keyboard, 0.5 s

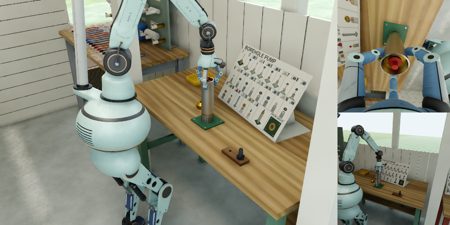R 144 675 1469, 0 100 1, -98 1 -18, 54, tips 0 -33 147, 31 18 146, -31 17 147. Base. Camera 880, -3 49 87, 100 6 0

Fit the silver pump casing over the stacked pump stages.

> w1 q25 z15 thumb 0 -14 1 index 20 9 3 middle -20 8 3
